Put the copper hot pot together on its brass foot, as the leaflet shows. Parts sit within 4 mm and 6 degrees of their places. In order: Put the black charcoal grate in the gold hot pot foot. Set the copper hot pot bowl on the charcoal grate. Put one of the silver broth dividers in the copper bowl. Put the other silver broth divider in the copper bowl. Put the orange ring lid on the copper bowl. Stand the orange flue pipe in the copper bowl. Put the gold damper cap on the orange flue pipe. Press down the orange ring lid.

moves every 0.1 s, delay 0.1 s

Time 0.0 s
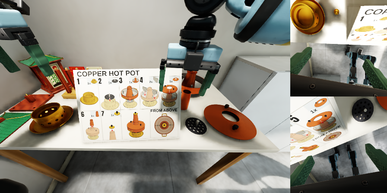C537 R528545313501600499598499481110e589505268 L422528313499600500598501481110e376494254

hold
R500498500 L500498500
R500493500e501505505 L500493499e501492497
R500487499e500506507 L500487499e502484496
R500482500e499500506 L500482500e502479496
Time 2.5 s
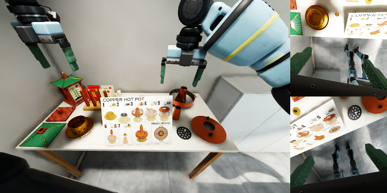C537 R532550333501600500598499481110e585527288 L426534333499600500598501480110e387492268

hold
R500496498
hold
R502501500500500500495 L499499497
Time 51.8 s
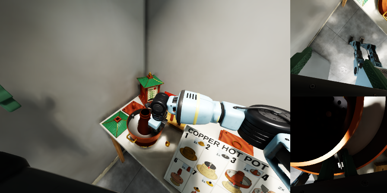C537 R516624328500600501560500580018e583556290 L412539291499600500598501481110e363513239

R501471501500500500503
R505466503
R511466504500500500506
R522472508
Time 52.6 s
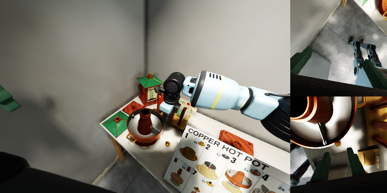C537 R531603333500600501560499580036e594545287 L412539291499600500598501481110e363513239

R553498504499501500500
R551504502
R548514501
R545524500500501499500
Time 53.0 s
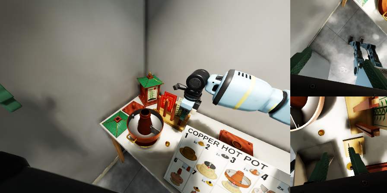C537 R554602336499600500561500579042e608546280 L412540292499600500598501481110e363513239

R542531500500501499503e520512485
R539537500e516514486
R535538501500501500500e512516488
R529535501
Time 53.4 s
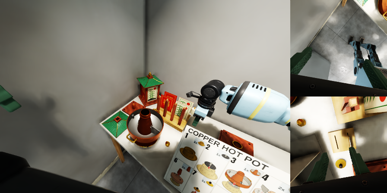C537 R573615336500600500562500578045e617551273 L412539291499600500598501481110e363513239

R523533501
R515523502
R508513501
R503506500
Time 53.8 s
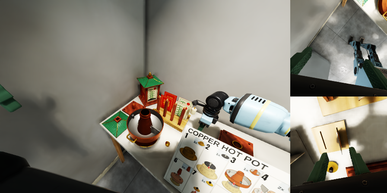C537 R583629336500600499563501578045e619558270 L412540292499600500598501481110e362513239

hold
hold
hold
R500504501500500500497
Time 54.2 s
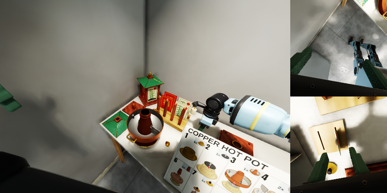C537 R584630336500600500563500578045e620559270 L412540292499600500598501481110e363513239

R500509501500500500484
R500516500
R500521500501500500492
R500522500
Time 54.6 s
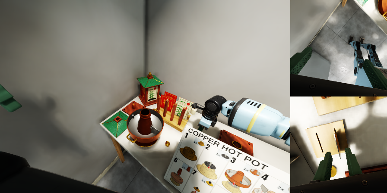C537 R584636337500600500563500578023e619561270 L412540292499600500598501481110e363513239

R500518501
R500512501
R500507500
hold
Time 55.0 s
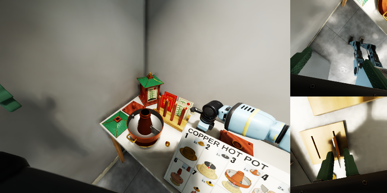C537 R584642337500600500563500578021e618565270 L412540292499600500598501481110e363513239

hold
R500500500500500500479
hold
hold
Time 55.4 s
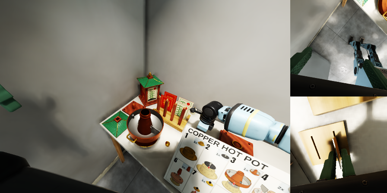C537 R584643337500600500563500578006e617565270 L412540292499600500598501481110e363513239

hold
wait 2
R500495500e501494502
R499488500
R498478500500498500500
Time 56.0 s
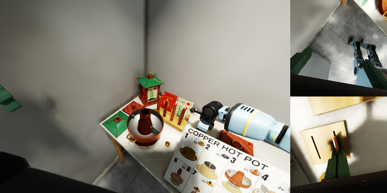C537 R584641336500600500563500578001e618563270 L412539291499600500598501481110e363513239

R497469501500495500500
R493462501500490500500
R488457501500483500500
R483457502500475500500e496478506
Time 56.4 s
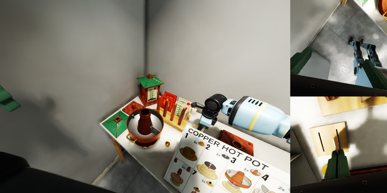C537 R582629337500600501556500583001e619558270 L412539291499600500598501481110e363513239

R479461503499469500500
R476467504500465500500
R474474503500463500500
R474478503500462499500
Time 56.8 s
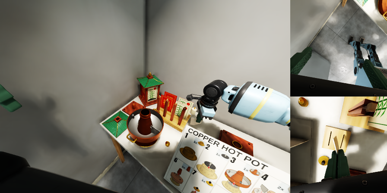C537 R572611338499600500507500600001e615549275 L412540292499600500598501481110e363513239

R474480504500461500500e485489512
R474482504500461500500e484489512
R474482503500461500500e484491512
R473482503500461500500e483492512
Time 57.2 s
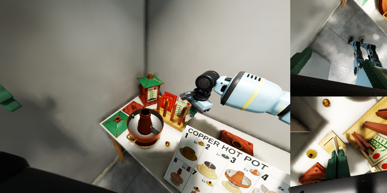C537 R562603340500600500456500590001e610546279 L412540292499600500598501481110e363513239

R474482504500461500500e482492511
R473480504500460500500e480491511
R473481503500460500500e480491510
R474482503500460500500e479492510
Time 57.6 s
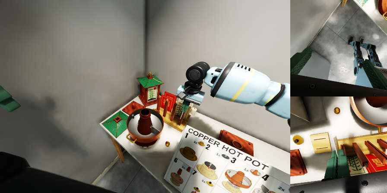C537 R550595341500600499413500549001e602542283 L412539291499600500598501481110e363513239

R474482504500461500500e478491509
R474482504500461500500
R474482503501461500500
R476484503501464500500
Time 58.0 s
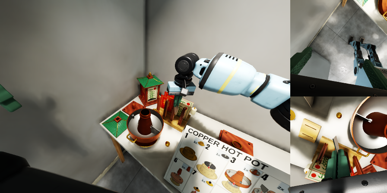C537 R538587343500600499400500491001e592538288 L412540292499600500598501481110e363513239

R480486503500470500500
R486490502500479500500
R491494501500487500500
R497497500500494500500
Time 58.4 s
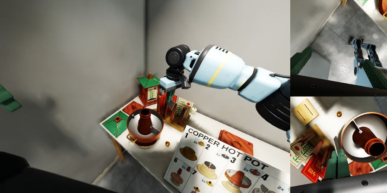C537 R530581344500600500415500448001e584536290 L412540292499600500598501481110e363513239

R499499500
hold
hold
B501500504
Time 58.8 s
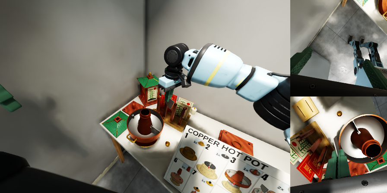C537 R529580344500600500418500443001e583536290 L412540292499600500598501481110e363513239

B502501517
B505502534
B507503550
B508504559
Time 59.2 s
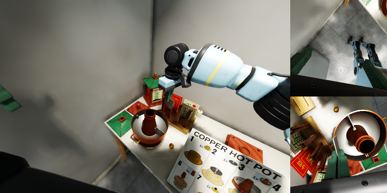C537 R528580344500600500417500444001e584536288 L412540292499600500598501481110e363513242

B509504563
B508503561
B507503552
B505502539
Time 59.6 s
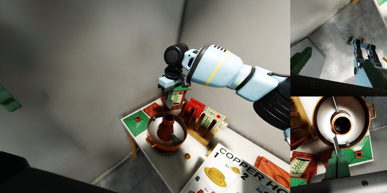C537 R529580344500600499417500444001e585536288 L412540292500600500598501481110e363513242

B503501522
hold
hold
hold
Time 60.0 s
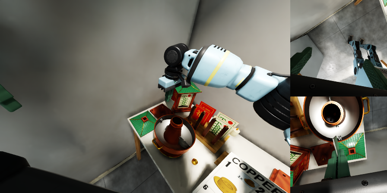C537 R529580344501600499417500444001e583536290 L412540292499600500598501481110e363513239

hold
hold
R500505500
R500512500
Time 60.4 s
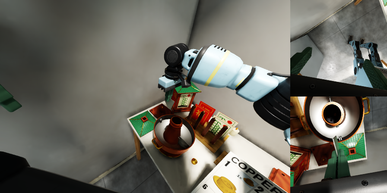C537 R529580344500600500417500444001e583536290 L412540292499600500598501481110e363513239

R499523500
R498532500500499500500
R498539500
R499542501
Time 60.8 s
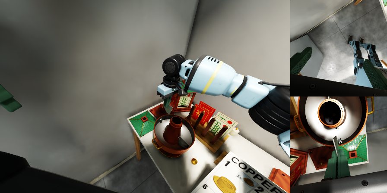C537 R528592343500600499418500443001e584541291 L412540292499600500598501481110e363513239

R499540500e500518500
R499534500500499500500e499514500
R499524500
R500517500
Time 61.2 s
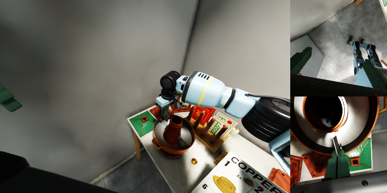C537 R527608344500600499418500442001e584550291 L412540292499600500598501481110e363513239

R500509500
R500505500
R500502500
hold
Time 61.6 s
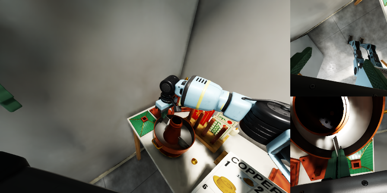C537 R528612344500600499418500442001e583553291 L412540292499600500598501481110e363513239

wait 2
R500500500
R500501500
R500503500
R500505499
R501506499
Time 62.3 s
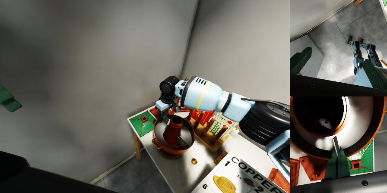C537 R527613344500600499418500442001e583553291 L412540292499600500598501481110e363513239

R501506500
R500505500
R499505500
R500505500
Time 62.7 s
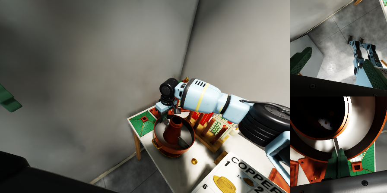C537 R528616343500600499418500442001e584555291 L412540292499600500598501481110e363513239

R500505500
R500506500
R500506500
R500506500
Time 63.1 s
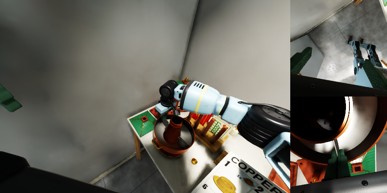C537 R528618343500600499418500442001e583556291 L412540292499600500598501481110e363513239

R500505500
R500505500
R500505500
R500506500
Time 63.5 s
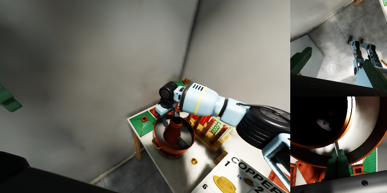C537 R528621343500600499418500442001e583557291 L412540292499600500598501481110e363513239

R500506500
R500506500
R500505500
R500505500
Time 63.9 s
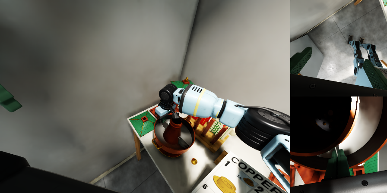C537 R528623343500600499418500442001e583559290 L412540292499600500598501481110e363513239

R500505500
R500506500
R500505500
R500504500
